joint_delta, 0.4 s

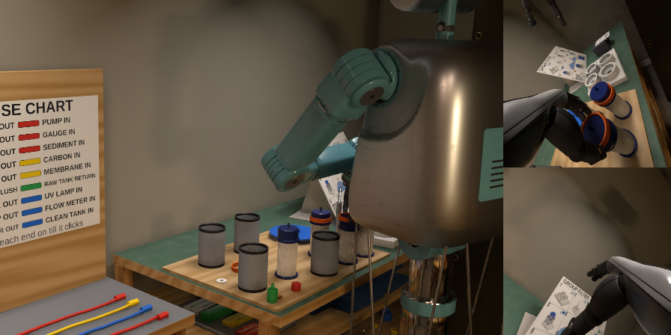R joints 2 29 10 117 39 -42 -5, 516 -330 337, 63 11 -77, 76 13 64, 96, tips 15 -12 123, 21 106 124, 4 106 125. L joints 44 9 -84 99 11 -73 50, 363 -81 153, 6 6 -100, -80 61 -1, 58, tips 14 -9 124, 24 -82 126, 6 -82 126. Torso joints 487. Base. Camera -934 1183 658, 80 -56 -21, -57 -82 3

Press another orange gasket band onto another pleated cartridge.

Rt500500500i500500500m500500500 L492495490482479509502484t502488499i499507499m500505499 B500500500
